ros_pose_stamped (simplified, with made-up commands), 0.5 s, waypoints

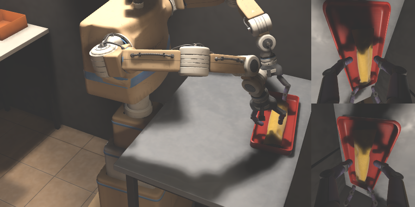R 564 -34 71, 32 32 -89, -94 -3 -34, 52, tips 0 -35 146, 0 34 146. L 559 131 71, 34 -20 -92, 94 2 34, 52, tips 0 35 146, 0 -34 146. Base. Camera 598 -1254 984, -31 75 -58, 93 37 -1
right_pose: {position: {x: 0.5637, y: -0.0344, z: 0.0712}, orientation: {x: -0.717, y: 0.658, z: -0.011, w: 0.230}}
right_gripper: {position: 0.0519}
right_thumb: {thumb_x: 0.0000, thumb_y: -0.0347, thumb_z: 0.1460}
right_index: {index_x: 0.0000, index_y: 0.0338, index_z: 0.1464}
left_pose: {position: {x: 0.5590, y: 0.1310, z: 0.0708}, orientation: {x: 0.698, y: 0.687, z: 0.051, w: 0.195}}
left_gripper: {position: 0.0523}
left_thumb: {thumb_x: 0.0000, thumb_y: 0.0349, thumb_z: 0.1458}
left_index: {index_x: 0.0000, index_y: -0.0340, index_z: 0.1463}
base: {forward: 0.0000, left: 0.0000, turn_left: 0.000}

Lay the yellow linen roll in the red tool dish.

right_pose: {position: {x: 0.4764, y: -0.0449, z: 0.1340}, orientation: {x: -0.718, y: 0.658, z: -0.009, w: 0.228}}
right_thumb: {thumb_x: 0.0000, thumb_y: -0.0352, thumb_z: 0.1461}
right_index: {index_x: 0.0000, index_y: 0.0347, index_z: 0.1466}
left_pose: {position: {x: 0.4721, y: 0.1214, z: 0.1333}, orientation: {x: 0.699, y: 0.687, z: 0.049, w: 0.193}}
left_gripper: {position: 0.0528}
left_thumb: {thumb_x: 0.0000, thumb_y: 0.0352, thumb_z: 0.1461}
left_index: {index_x: 0.0000, index_y: -0.0348, index_z: 0.1466}
base: {forward: 0.0002, left: 0.0001, turn_left: 0.000}
